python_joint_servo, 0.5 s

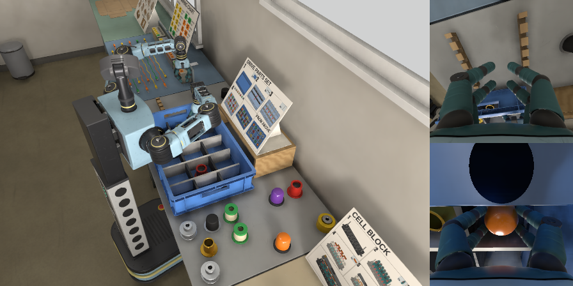R joints 95 -5 -104 71 100 -79 86, 453 93 59, 0 0 -100, 98 -21 0, 45, tips 19 -31 130, 19 31 131, -19 30 131, -19 -30 131. L joints 111 60 -102 88 -80 97 2, 507 345 189, 0 0 -100, 90 -43 0, 19, tips 19 17 131, 19 -18 131, -19 -17 131, -19 18 131. Torso joints 630. Base. Camera -257 -1121 1241, 40 60 -69, 82 -57 -1
right.servo_j([1.662, -0.079, -1.808, 1.237, 1.738, -1.372, 1.498])
right.gripper.move(0.045)
right.move_thumb(0.019, -0.031, 0.130)
right.move_index(0.019, 0.031, 0.131)
right.move_middle(-0.019, 0.030, 0.131)
right.move_ring(-0.019, -0.030, 0.131)
left.servo_j([1.938, 1.040, -1.779, 1.532, -1.392, 1.686, 0.041])
left.gripper.move(0.019)
left.move_thumb(0.019, 0.017, 0.131)
left.move_index(0.019, -0.018, 0.131)
left.move_middle(-0.019, -0.017, 0.131)
left.move_ring(-0.019, 0.018, 0.131)
torso.move(0.630)
base.move(0.000, 0.000, 0.000)

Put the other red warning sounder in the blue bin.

right.servo_j([1.673, -0.074, -1.798, 1.241, 1.744, -1.384, 1.498])
right.gripper.move(0.057)
right.move_thumb(0.019, -0.037, 0.130)
right.move_index(0.019, 0.037, 0.131)
right.move_middle(-0.019, 0.037, 0.131)
right.move_ring(-0.019, -0.037, 0.131)
